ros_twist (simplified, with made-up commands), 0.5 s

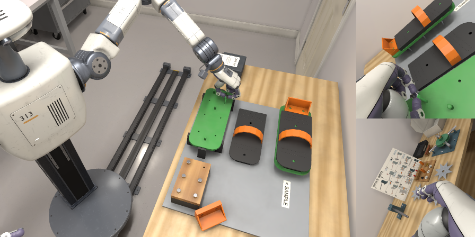R 484 -256 328, 64 74 -20, 69 -67 -29, 96, tips 15 -12 123, 21 106 124, 4 106 125, -13 107 122, -28 104 102. L 421 563 103, 0 0 -100, -92 -39 0, 2, tips 18 -34 106, 19 -57 107, 6 -44 65, -10 -41 58, -22 -41 52. Base. Camera 788 -139 880, -43 48 -76, 75 66 -1

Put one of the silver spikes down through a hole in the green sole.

right_twist: {linear: {x: 0.000, y: 0.000, z: 0.000}, angular: {x: 0.00, y: 0.00, z: 0.00}}
right_gripper: {position: 0.096}
right_thumb: {thumb_x: 0.000, thumb_y: 0.000, thumb_z: 0.000}
right_index: {index_x: 0.000, index_y: 0.000, index_z: 0.000}
right_middle: {middle_x: 0.000, middle_y: 0.000, middle_z: 0.000}
right_ring: {ring_x: 0.000, ring_y: 0.000, ring_z: 0.000}
right_little: {little_x: 0.000, little_y: 0.000, little_z: 0.000}
left_twist: {linear: {x: -0.002, y: -0.001, z: -0.060}, angular: {x: 0.00, y: 0.00, z: 0.00}}
left_gripper: {position: 0.000}
left_thumb: {thumb_x: 0.000, thumb_y: 0.000, thumb_z: 0.000}
left_index: {index_x: 0.000, index_y: 0.000, index_z: 0.000}
left_middle: {middle_x: 0.000, middle_y: 0.000, middle_z: 0.000}
left_ring: {ring_x: 0.000, ring_y: 0.000, ring_z: 0.000}
left_little: {little_x: 0.000, little_y: 0.000, little_z: 0.000}
cmd_vel: {linear: {x: 0.000, y: 0.000}, angular: {z: 0.000}}
